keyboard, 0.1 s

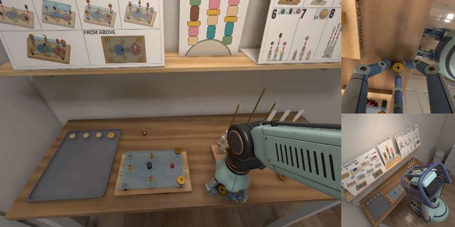R 167 493 189, 0 100 0, -29 0 -96, 39, tips 0 -28 147, 24 14 146, -23 14 146. Base. Head -3 42. Camera 518, 0 67 74, 100 0 0

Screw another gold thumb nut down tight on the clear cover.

> f1 x1
